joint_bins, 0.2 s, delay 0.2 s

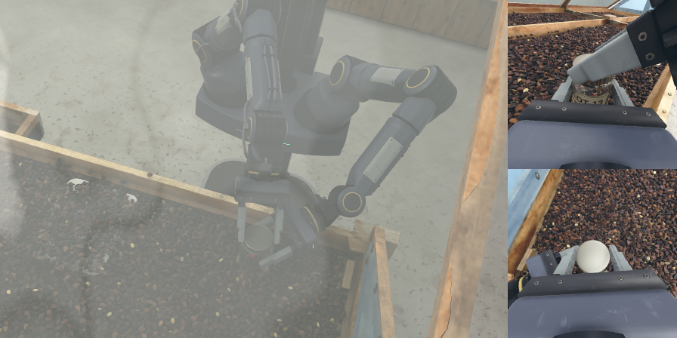R joints -51 55 -39 63 7 32 8, 677 84 112, 69 20 -69, 28 -96 0, 63. L joints 19 43 25 87 74 25 54, 675 84 63, 65 -71 -27, -74 -67 0, 67. Torso joints 520. Camera 1331 124 1113, -63 -8 -77, -26 96 12

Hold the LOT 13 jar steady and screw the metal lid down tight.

128 128 128 128 128 128 128 119 128 128 128 128 128 129 127 132 128
